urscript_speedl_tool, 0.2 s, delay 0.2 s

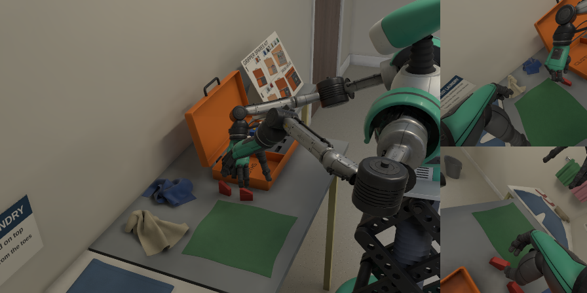R 20 955 1371, 0 100 0, -7 0 -100, 29, tips 15 25 125, 24 69 125, 6 69 125, -10 40 66, -21 39 60. L 30 776 1147, 0 100 0, 90 0 -43, 96, tips 15 12 123, 21 -106 124, 4 -106 125, -13 -107 122, -28 -104 102. Base. Camera 1838, -3 51 86, 100 6 0

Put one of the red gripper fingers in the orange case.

speedl(in_tool([0.002, 0.003, 0.059, 0.00, 0.00, 0.00]), a=5) # right
rq_move(178) # right
set_thumb([0.000, 0.000, 0.000]) # right
set_index([0.000, 0.000, 0.000]) # right
set_middle([0.000, 0.000, 0.000]) # right
set_ring([0.000, 0.000, 0.000]) # right
set_little([0.000, 0.000, 0.000]) # right
speedl(in_tool([0.000, 0.000, 0.000, 0.00, 0.00, 0.00]), a=5) # left
rq_move(0) # left
set_thumb([0.000, 0.000, 0.000]) # left
set_index([0.000, 0.000, 0.000]) # left
set_middle([0.000, 0.000, 0.000]) # left
set_ring([0.000, 0.000, 0.000]) # left
set_little([0.000, 0.000, 0.000]) # left
set_base([0.000, 0.000, 0.00])
